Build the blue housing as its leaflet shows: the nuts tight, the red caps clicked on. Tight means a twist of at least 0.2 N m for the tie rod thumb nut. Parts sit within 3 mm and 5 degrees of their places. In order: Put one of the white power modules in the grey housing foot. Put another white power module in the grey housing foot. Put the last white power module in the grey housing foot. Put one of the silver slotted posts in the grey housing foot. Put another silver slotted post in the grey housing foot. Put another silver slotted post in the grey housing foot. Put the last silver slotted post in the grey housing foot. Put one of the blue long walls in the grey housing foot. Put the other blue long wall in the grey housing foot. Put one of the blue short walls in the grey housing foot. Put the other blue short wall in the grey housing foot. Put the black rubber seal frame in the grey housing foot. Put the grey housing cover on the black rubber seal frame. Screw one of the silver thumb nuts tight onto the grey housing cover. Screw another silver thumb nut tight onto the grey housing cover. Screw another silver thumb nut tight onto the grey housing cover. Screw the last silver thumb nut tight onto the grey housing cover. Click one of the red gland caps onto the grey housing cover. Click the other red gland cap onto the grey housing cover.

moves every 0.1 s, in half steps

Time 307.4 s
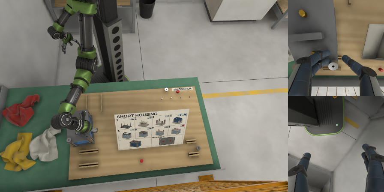C565 R364831515500600500424500436126t500425646i512574647m488574647e401719544 L436765314501600500600499502030t500524646i512478647m488477647e436716397

L482500424
L516498425
L538498448t500496499
L538498503
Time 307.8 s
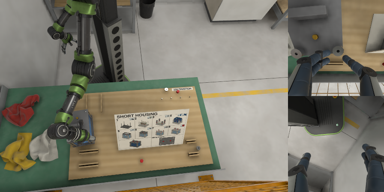C565 R364831514500600500424500436126t500425646i512574647m488574647e401719544 L436766302501600501600499502030t500524646i512478647m488477646e435710386

L522496549t500499500
L506496580
L498498587
L480498555i500507498
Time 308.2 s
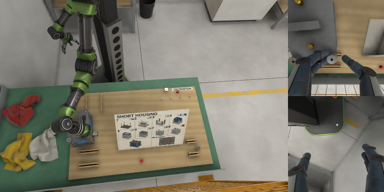C565 R364831514500600500423500436126t500425646i512574647m488574647e402719544 L438765311500600499600500502032t500524646i512476647m488473647e437715396

L465500513i500502499
L466500458m500504499
L482500424m500501500
L516500425
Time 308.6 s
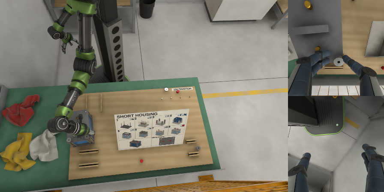C565 R364831514500600500424500436126t500425646i512574647m488574647e401719544 L434766308501600500600499502031t500526646i512478646m488478646e435713392

L536498450t500497499
L537498501
L521496548
L508496579
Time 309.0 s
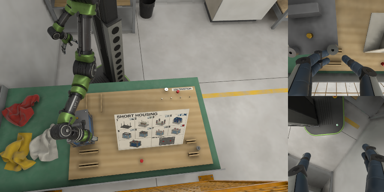C565 R364831514500600500423500436126t500425646i512574647m488574647e402719544 L438766303500600500600500502031t500523645i512474647m488477647e436712389

L500498588
L480498555i500506499
L465500513i500502500
L465498457m500504499
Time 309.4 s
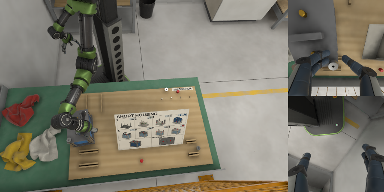C565 R364831515500600500424500436126t500425646i512574647m488574647e401719544 L436765314501600500600499502029t500523645i512478646m488476647e436716397

L482500424
L516500425
L536498450m500499500
L538498503m500499500
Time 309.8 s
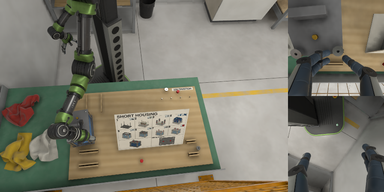C565 R364831514500600500424500436126t500425646i512574647m488574647e401719544 L435766303501600500600499502030t500524646i512478646m488478646e435710386

L522496549
L508496579
L498498587
L479498553i500507499m500501500
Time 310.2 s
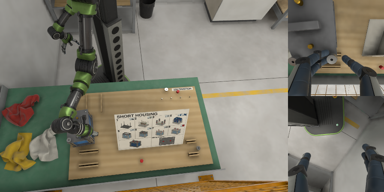C565 R364831514500600500423500436126t500425646i512574647m488574647e402719544 L438765311500600499600500502033t500524645i512476647m488472647e437716396

L463500512i500502499
L465500457m500504499
L482500424i500499500
L516498425
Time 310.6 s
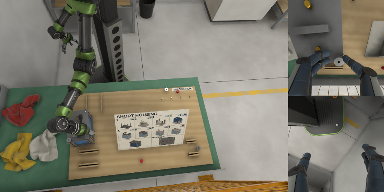C565 R364831514500600500424500436126t500425646i512574647m488574647e401719544 L434766308501600500600499502032t500527646i512478646m488478646e435713391

L538498446
L539498476
hold
hold
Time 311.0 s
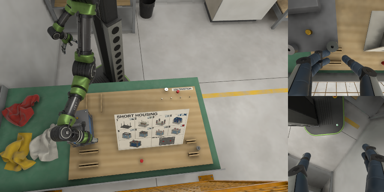C565 R364831514500600500424500436126t500425646i512574647m488574647e401719544 L439766300500600500600500502029t500524645i512477646m488478646e436710385

L501496504
hold
L499498506
L498498530
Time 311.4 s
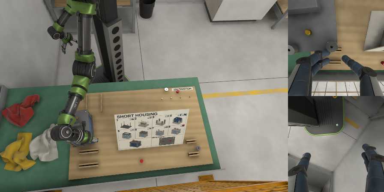C565 R364831514500600500423500436126t500425646i512574647m488574647e401719544 L439766301501600500600499502029t500524645i512477647m488478646e436710386

L498498558
L499498581i500501500
L498500587i500505499
L482498554i500507499
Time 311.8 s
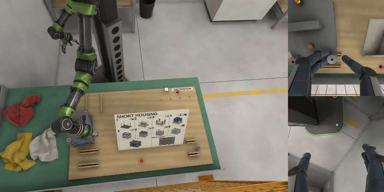C565 R364831514500600500423500436126t500425646i512574647m488574647e402719544 L438765311500600499600500502032t500524645i512476647m488473647e437716396

L465500513i500502499
L465498457
L482500424i500499500m500501500
L516500425
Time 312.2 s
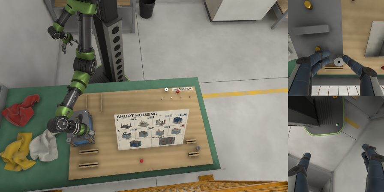C565 R364831514500600500424500436126t500425646i512574647m488574647e401719544 L434766308501600500600499502032t500527646i512478646m488478646e435713392

L538498448
L537498501
L522496549
L508496579
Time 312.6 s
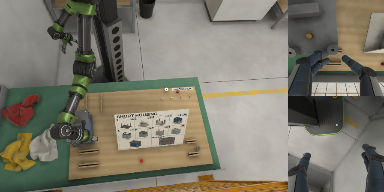C565 R364831514500600500423500436126t500425646i512574647m488574647e402719544 L438766304500600500600500502031t500524645i512474647m488478646e436712389

L498498587i500504499
L480498552i500507499
L465500513i500503500
L466500458i500501500
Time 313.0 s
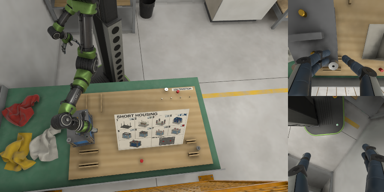C565 R364831515500600500424500436126t500425646i512574647m488574647e401719544 L436766314501600500600499502029t500524645i512478646m488477647e436716397

L482500424
L516498425
L536498450
L537498504
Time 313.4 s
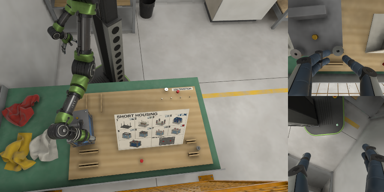C565 R364831514500600500424500436126t500425646i512574647m488574647e401719544 L436766302501600501600499502029t500524645i512478647m488477646e435710386

L522496549
L508496579
R501500504 L500498585
L480498552i500506499
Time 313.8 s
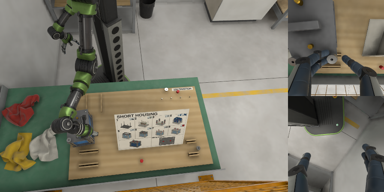C565 R364831514500600500423500436126t500425646i512574647m488574647e402719544 L438766311500600499600500502032t500524645i512476647m488473647e437716396

L463500512
L464500459m500504499
L482500424i500499500m500501500
L516500425
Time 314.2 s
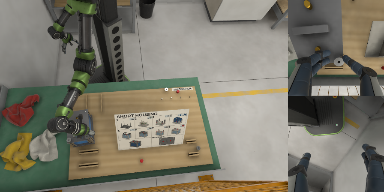C565 R364831514500600500424500436126t500425646i512574647m488574647e401719544 L434766308501600500600499502032t500526646i512478647m488478646e435713392

L538498448
L537498504
L522496549
L506496580i500501500
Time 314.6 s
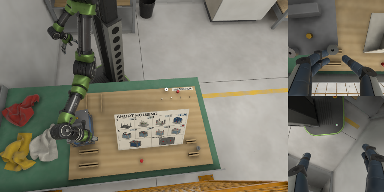C565 R364831514500600500423500436126t500425646i512574647m488574647e401719544 L438766304500600500600500502031t500524645i512473647m488477647e436712389

L500498585
L480498552i500507499
L463500512i500502500m500506499
L465498457
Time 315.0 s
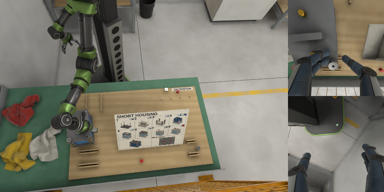C565 R364831515500600500423500436126t500425646i512574647m488574647e401719545 L436766314501600500600499502029t500524645i512478647m488476647e436716397

L482500424m500501500
L516498425
L536498450
L537498504
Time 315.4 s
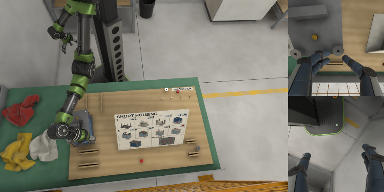C565 R364831514500600500424500436126t500425646i512574647m488574647e401719544 L436766302501600501600499502029t500524645i512478647m488478647e435710386

L522496549
L508496579
L500498585
L480498552i500506498
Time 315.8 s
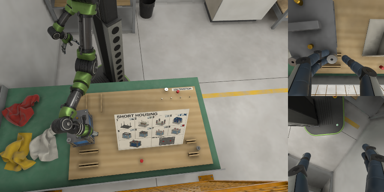C565 R364831514500600500423500436126t500425646i512574647m488574647e402719544 L438766311500600499600500502032t500524645i512476647m488473648e437716396

L463500512i500502499m500506499
L464500459m500504499
L482500424
L516498425
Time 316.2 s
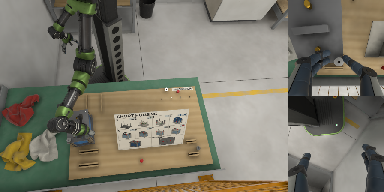C565 R364831514500600500424500436126t500425646i512574647m488574647e401719544 L434766308501600500600499502032t500526646i512478646m488478647e435713392

L537498444
L539498476
hold
hold
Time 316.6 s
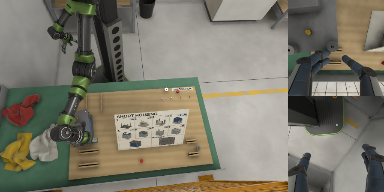C565 R364831514500600500424500436126t500425646i512574647m488574647e401719544 L439766300500600500600500502029t500524645i512478646m488478647e436710385

L501496504
hold
L499498506
L498498530
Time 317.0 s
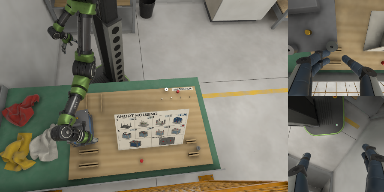C565 R364831514500600500423500436126t500425646i512574647m488574647e401719544 L439766301501600500600499502029t500524645i512478646m488478647e436710386

L498498558
L499498581
L498500587
L482498554i500506499
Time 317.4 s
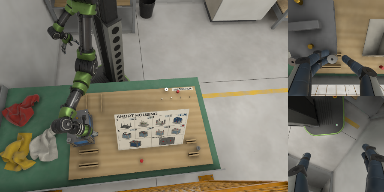C565 R364831514500600500423500436126t500425646i512574647m488574647e402719545 L438766311500600499600500502032t500524645i512476647m488473648e437715396

L465500513i500502500
L466498458
L482500424m500501500
L516498425
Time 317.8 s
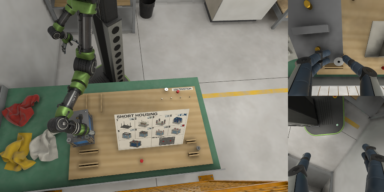C565 R365831514500600500424500436126t500425646i512574647m488574647e401719545 L434766308501600500600499502032t500526646i512478647m488478647e435713392

L538498448
L538498503
L522496549
L506496580
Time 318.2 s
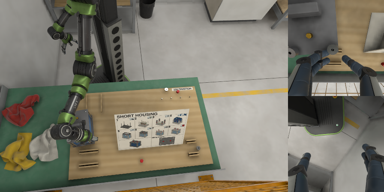C565 R364831514500600500423500436126t500425646i512574647m488574647e401719544 L438766302500600500600500502030t500524645i512476647m488478647e436712389

L498498587
L482498554i500507498
L465500513i500502499
L465500457
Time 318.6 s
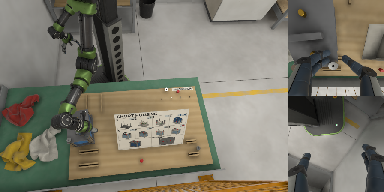C565 R365831515500600500424500436126t500425646i512574647m488574647e401719545 L436766314501600500600499502029t500524645i512478646m488477647e436716397

L481500423
L516498425
L536496450
L537498504
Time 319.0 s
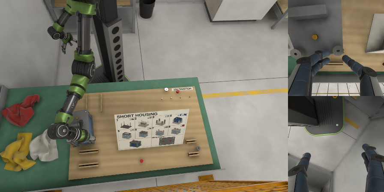C565 R364831514500600500424500436126t500425646i512574647m488574647e401719544 L436766302501600501600499502029t500524645i512478646m488477647e435710386

L522496549
L508496579
L500498585
L479498553i500506499
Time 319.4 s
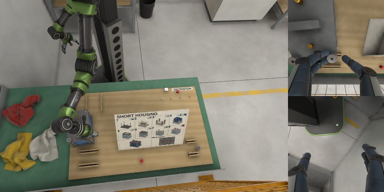C565 R364831514500600500423500436126t500425646i512574647m488574647e402719544 L438766310500600499600500502032t500524645i512476647m488472648e437715395

L464500516i500502500
L464498459m500504499
L482500424
L516500425
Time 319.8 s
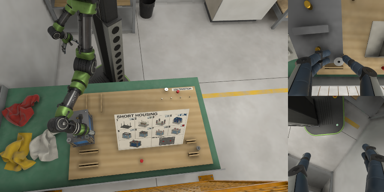C565 R364831514500600500424500436126t500425646i512574647m488574647e401719544 L434766309501600501600499502032t500527646i512478646m488478647e435713392

L538496446m500499500
L537498501m500499500
L521496548
L506496580
